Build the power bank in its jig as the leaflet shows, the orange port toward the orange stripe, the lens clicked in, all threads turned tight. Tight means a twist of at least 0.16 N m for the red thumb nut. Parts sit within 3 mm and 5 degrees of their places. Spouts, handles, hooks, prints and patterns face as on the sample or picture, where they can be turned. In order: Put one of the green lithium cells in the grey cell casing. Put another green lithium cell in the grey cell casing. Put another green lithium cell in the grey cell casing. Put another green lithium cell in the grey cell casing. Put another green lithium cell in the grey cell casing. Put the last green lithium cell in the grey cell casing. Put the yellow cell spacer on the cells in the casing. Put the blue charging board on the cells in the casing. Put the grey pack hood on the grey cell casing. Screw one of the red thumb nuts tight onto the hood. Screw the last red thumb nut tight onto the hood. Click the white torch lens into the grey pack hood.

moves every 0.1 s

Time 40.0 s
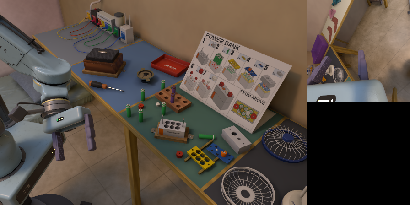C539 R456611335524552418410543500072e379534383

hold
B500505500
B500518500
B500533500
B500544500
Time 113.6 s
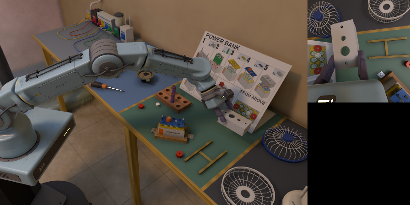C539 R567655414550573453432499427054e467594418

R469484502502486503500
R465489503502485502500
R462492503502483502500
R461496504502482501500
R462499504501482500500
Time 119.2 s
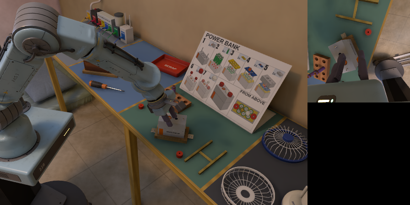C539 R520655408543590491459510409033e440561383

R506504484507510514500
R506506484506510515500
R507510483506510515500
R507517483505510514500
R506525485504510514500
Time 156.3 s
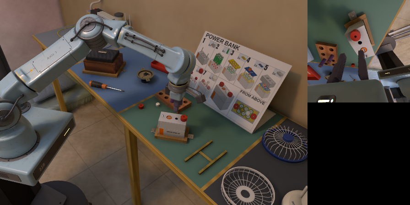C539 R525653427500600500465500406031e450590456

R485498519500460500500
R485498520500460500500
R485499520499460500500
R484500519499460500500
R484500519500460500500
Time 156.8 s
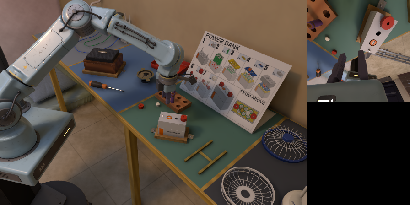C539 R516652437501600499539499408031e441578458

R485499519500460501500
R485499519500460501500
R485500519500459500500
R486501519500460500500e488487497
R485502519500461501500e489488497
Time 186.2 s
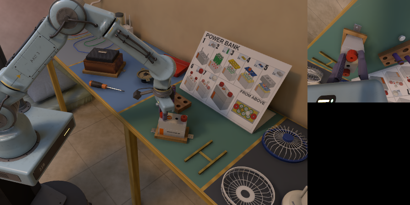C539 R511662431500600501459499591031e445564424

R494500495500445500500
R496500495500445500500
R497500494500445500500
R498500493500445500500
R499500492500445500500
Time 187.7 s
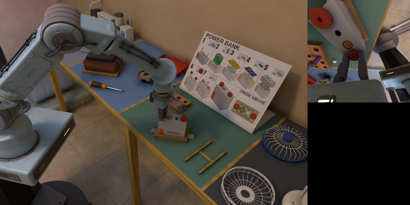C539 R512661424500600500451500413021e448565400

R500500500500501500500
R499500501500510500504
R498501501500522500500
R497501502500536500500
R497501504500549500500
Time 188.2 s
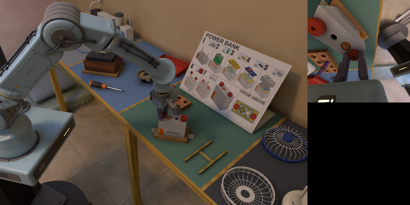C539 R511661425500600500426500433021e447564403

R497501505500555500500
R498501505500557500500
R499501506500557500500
R500502506500558501500
R502502505500557501500e499502525
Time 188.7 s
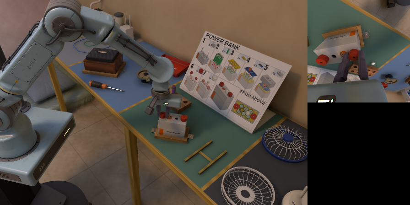C539 R511661427500600501402500521021e445563414

R502502505500557501500
R503502504499557501500
R504502504500558501500
R505502502500557501500
R505502501500556501500
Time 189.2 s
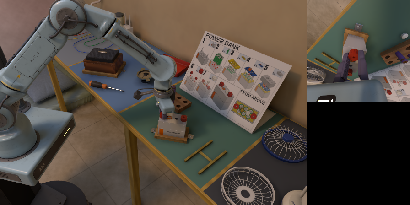C539 R513662430500600501483499598021e445565426

R505502500500557500500
R505502499500558500500
R505502498500558501500
R504502497500557501500e502512523
R503502496500557500500
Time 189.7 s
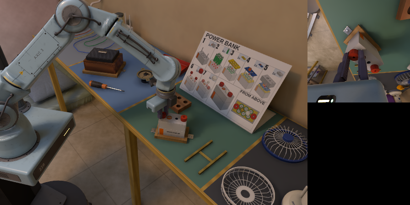C539 R515662429500600501579500562021e445569437

R502502495500557500500
R501502495500557500500
R500502495500557500500
R499502495500557500500
R498502494500558501500
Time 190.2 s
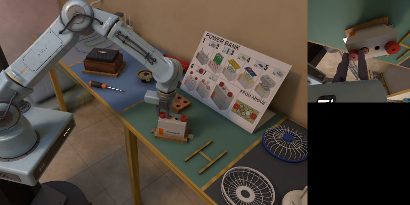C539 R516662426500600501596500472023e445575448

R496502495500555501490
R496502497500549500490
R497502498499544500500e499516520
R497502498500541500500
R496502499500538500500
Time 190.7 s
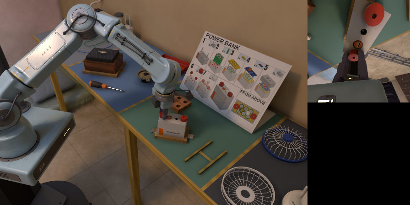C539 R514662424500600500529500404023e445583457

R496501499500535500500
R497501500500531500500
R497501500500527500500
R497501500500523500500
R498501500500518501504
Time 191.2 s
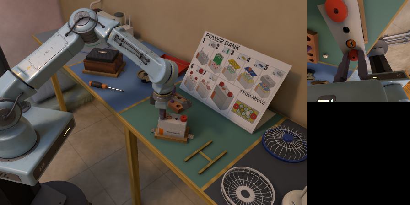C539 R512662424500600501475501403021e444588463

R499501500500511501500
hold
R501501500499502500500
hold
hold
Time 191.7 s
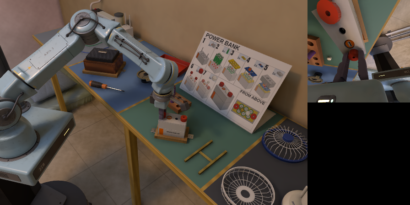C539 R512662425500600500466500406022e445590464

hold
R500501499500505500500
R500501500500510500500
R499501500500513500500
R499501500500513500500
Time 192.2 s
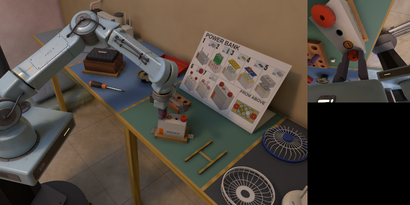C539 R512662425500600501454500411022e445591465

R499501501500512500500
R499501501500511500490
R499501501500507500500
R500501500
hold
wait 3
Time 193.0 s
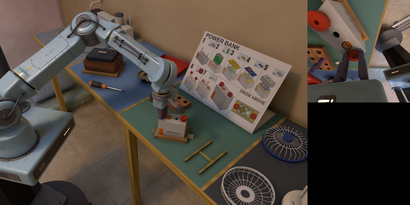C539 R511662425500600500444500417022e444593467

R500501500500501500510
R500501500500501500508
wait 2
R500500500
R499499498
R499494498
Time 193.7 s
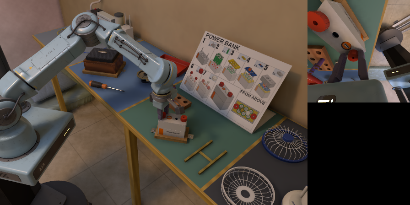C539 R511662424500600500443500418030e444593467

R499487498e498496499
R500482503500498500500
R500481509500492500500
R500484518500483500497
R500490530500472500500
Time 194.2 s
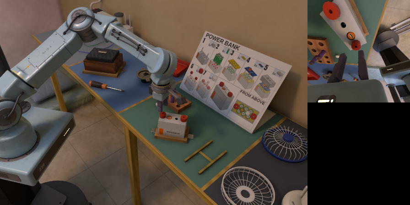C539 R511654428500600501454501411029e441588466

R500495540500464500500
R500498544500459500500
R500502546500457500500
R500506547500457500500
R500515545500459500500
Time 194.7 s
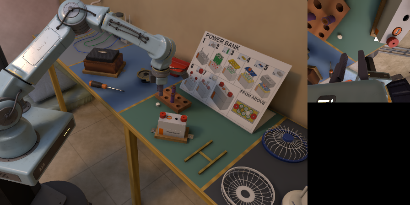C539 R511654452500600500527500404027e434582469

R500527540500463500500
R500538531500472500500
R500543520500482500500
R500540510501490500500
R500529503
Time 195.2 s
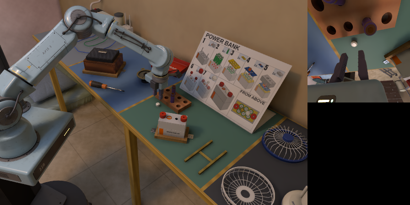C539 R511671466500600500567500426027e436590473

R500515500
R500506500500500500500
hold
hold
R500506501
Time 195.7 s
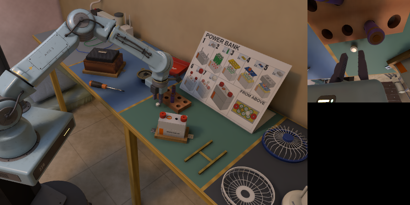C539 R511677466500600501568501427027e437592473

R499512501
R499514501
R499512501499500500494
hold
R499502501
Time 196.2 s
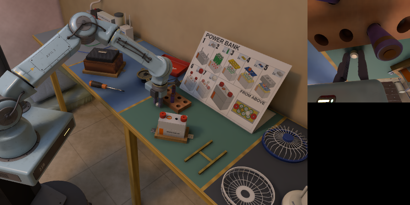C539 R510683467500600500568500427021e438595474

hold
R500500501500500500490
hold
hold
hold
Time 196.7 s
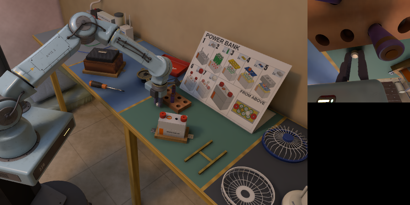C539 R510683467500600500568500427017e438595475

hold
R500500500501500500490
R500496500
R500489499
R500479498499501500500
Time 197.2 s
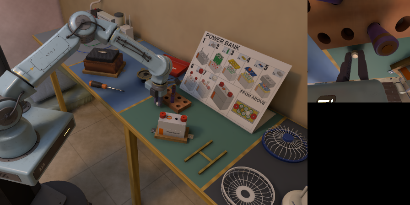C539 R510681467500600501568501427016e437593474

R501468497e493486497
R503460491500503500500e495482493
R506458483500506500500
R510463473500509500500
R513471464500512500500
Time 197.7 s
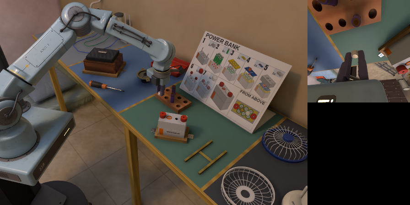C539 R512663462500600500563500422016e436584469

R515482458500514500500
R516491455500515500500
R517497454500515500500
R517501453499515500500
R516503455499514500500
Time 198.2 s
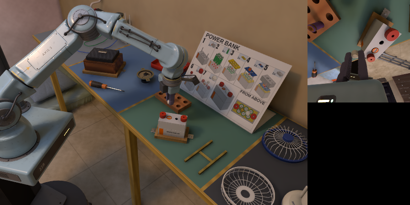C539 R522656435500600500537500407016e446585458

R514504461500513500500
R511506470500510500500
R506509483500506500500
R503508492
hold
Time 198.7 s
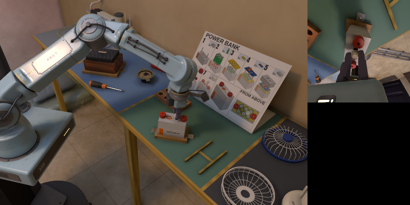C539 R527659422499600500523500403016e453589451

hold
hold
hold
R500502501
R499504501
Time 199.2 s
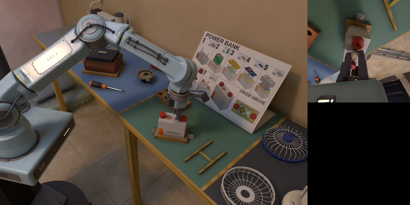C539 R527660422500600500523500403016e453589451

R499506501
R500506500
R500507500
R500508500
R500509500
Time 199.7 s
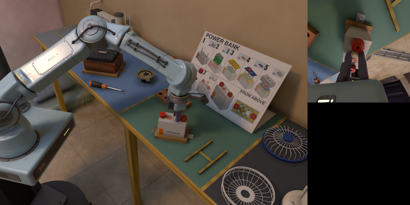C539 R527662422500600500523500403016e454590451

R500513500
R500517500
R500519500
R500519501
R500518501
R500513501
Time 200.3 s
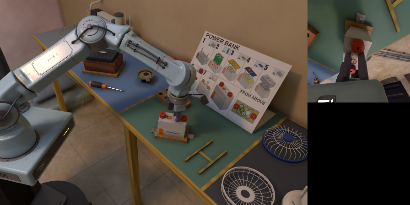C539 R527663422500600501523500403017e454591451

R500507501
R500501500
R500497500
R500496500
hold
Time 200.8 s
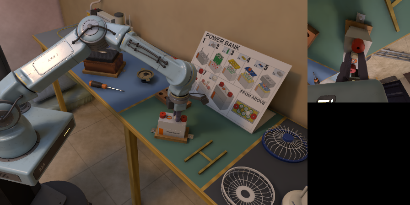C539 R527662422500600500523500403017e454590451

R500499500
hold
R500499500
R500497500
R500495500
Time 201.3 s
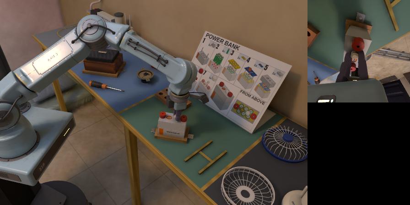C539 R526661422499600500523500403017e454590451

R500496500
hold
hold
R500502500
R500504500500501499500
R500506500
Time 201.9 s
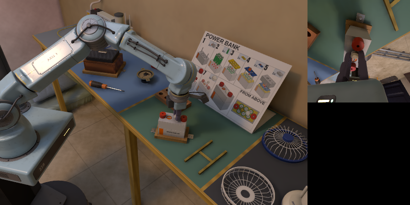C539 R527661422500600500522500402017e453589451

R500506500500500500510
R500504500500500500508
hold
hold
hold
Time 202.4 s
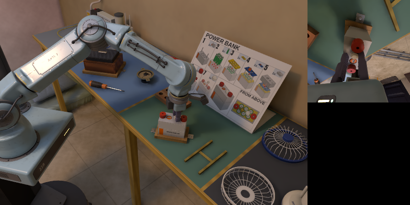C539 R527662422500600500522500402025e454590452

R500496499
R500492498
R500490500
R500491503501499500500
R499495506
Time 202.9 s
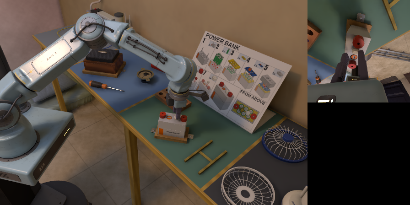C539 R527658422501600501523500403025e453588451

R498498506e498502505
R499500504
hold
hold
R500500500500500500481
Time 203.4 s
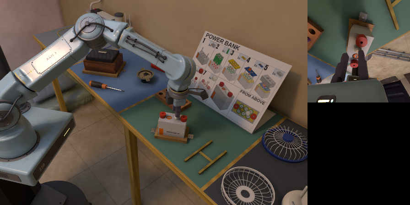C539 R526658424501600501523500403025e452589452

hold
hold
hold
hold
hold
R500502500
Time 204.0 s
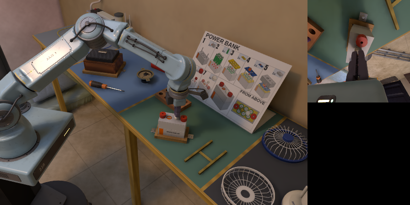C539 R526658424501600501523500403002e452589452

R500505500
R500508500
R500509500
R500511500
R500515500499500501497
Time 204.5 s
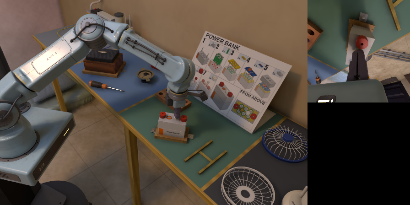C539 R526660424501600501523500403000e452589453

R500519500
R501523499500500501506
R501524498500500501497
R501525498
R501522498
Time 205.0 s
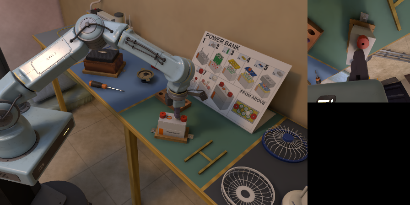C539 R526660424502600501523500403000e453590453

R501517498
R501512498
R500505498
R500500498
R500496498
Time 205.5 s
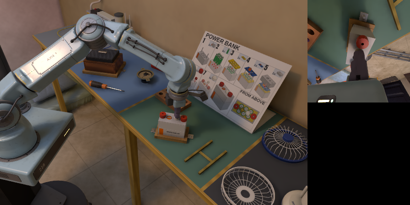C539 R526660424500600500523500403000e452589452

R501494499500500500526
hold
R500499500
hold
hold
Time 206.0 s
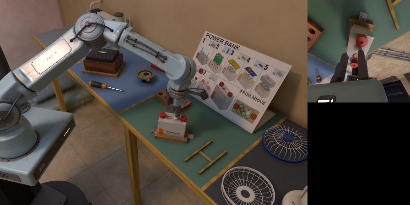C539 R526658424500600501523501403026e452588452

hold
R501500498
R502500493500499500500
R502503492
R501506495
R500509499
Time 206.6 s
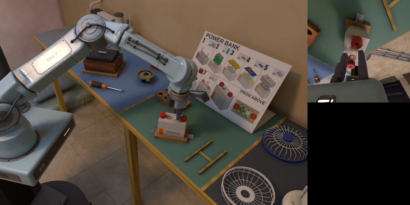C539 R527659421500600501524501403026e453589450

R500510500
R500508501500500500496
R500504502
hold
R499500501
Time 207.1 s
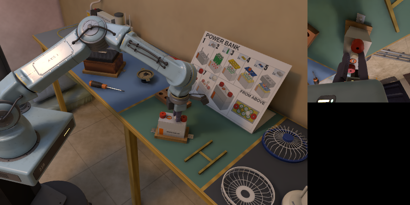C539 R527662422500600501524501403022e454590451

R500500500500500500489
hold
R500500500
hold
hold
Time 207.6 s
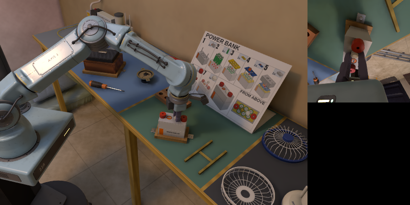C539 R527662422500600501524501403017e454590451

R500498500499500500490
R500497500
hold
hold
hold
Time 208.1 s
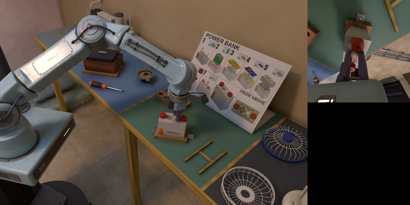C539 R527662422500600500524500403017e453590451

hold
R500496500
R500491500
R500487500500501500500
R500486500
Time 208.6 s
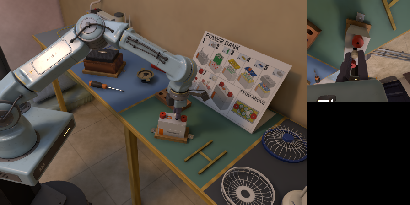C539 R527658422500600500523500403017e453589451

R500487500501501500500
R500490500
R500500500
R500508501
R500514500
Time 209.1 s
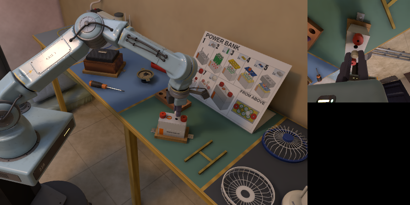C539 R527657422500600501522501403017e452587450

R500515500
R500512500
R500507500
R500505500
R500505500500500500510
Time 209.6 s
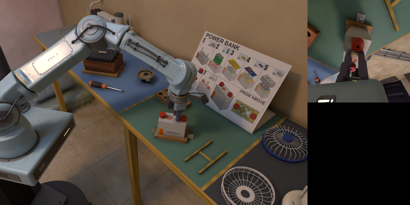C539 R527662422500600501522501403017e454590451

R500503500500500500508
hold
hold
hold
R500496499
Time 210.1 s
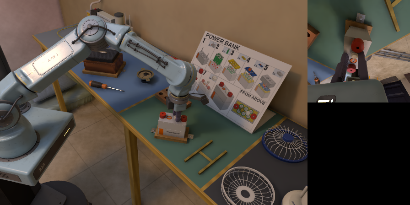C539 R527662422500600501522501403025e454590451

R501492498
R500491499
R499492503
R499495506
R499498507500499500500
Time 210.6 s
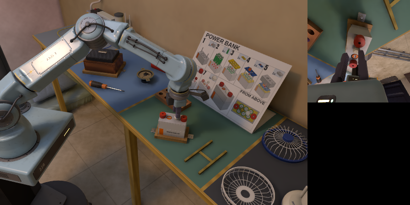C539 R526658423500600501523501403025e453588451

hold
R499500502
R500500500500500500481
hold
hold
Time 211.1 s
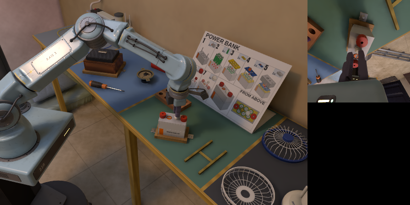C539 R526658424500600501523501403006e452588451

hold
R500501500
R500504500
R500507500
R500509500
